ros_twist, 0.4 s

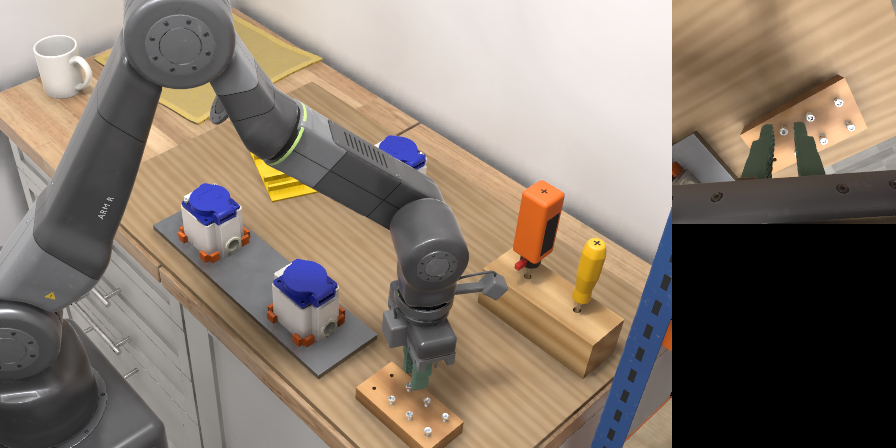R 436 -308 71, 0 0 -100, -42 -91 0, 19. Base. Camera -133 -793 991, 49 56 -67, 75 -66 1

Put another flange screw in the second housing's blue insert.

twist: {linear: {x: -0.003, y: 0.001, z: -0.022}, angular: {x: 0.01, y: 0.01, z: 0.00}}
gripper: {position: 0.019}
cmd_vel: {linear: {x: 0.000, y: 0.000}, angular: {z: 0.000}}
